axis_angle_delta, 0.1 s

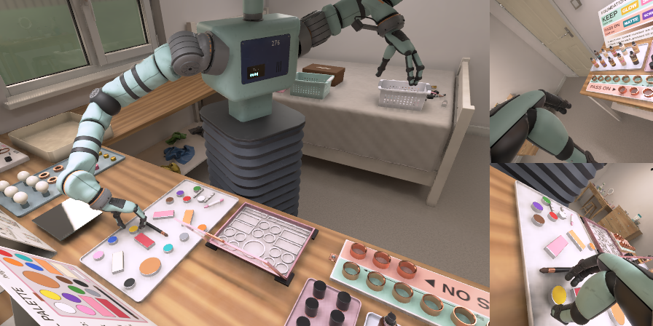R 128 -532 32, 0 0 -100, 44 90 0, 39, tips 13 14 104, 20 65 105, 5 65 105. L 418 176 411, 0 0 -100, -100 0 0, 81, tips 13 10 103, 18 -89 104, 3 -90 105. Base. Camera 863 -554 642, -73 43 -53, 53 85 -4

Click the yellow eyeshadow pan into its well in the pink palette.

right position: 0.0 0.1 -1.3; rotation: -0.88 -0.47 0.05 0.1; thumb: 0.0 0.0 0.0; index: 0.0 0.0 0.0; middle: 0.0 0.0 0.0
left position: 0.0 0.0 0.0
base: 0.0 0.0 0.0
